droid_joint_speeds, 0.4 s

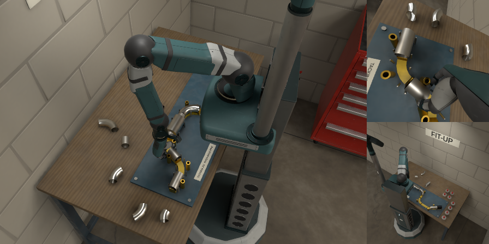R joints -27 61 130 -12 -25, 279 110 903, -37 -47 -80, 50 62 -60, 18, tips 14 23 124, 15 68 125, 7 44 63. Torso joints 880. Base. Camera 14 849 2162, 16 -58 -80, -96 -27 0

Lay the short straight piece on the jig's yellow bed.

[-0.01, -0.01, -0.01, 0.01, 0.01, 0.74, -0.002, -0.065, 0.013, -0.008, 0.061, 0.016, 0.000, -0.005, 0.000, 0.000, 0.000, 0.000, 0.000]
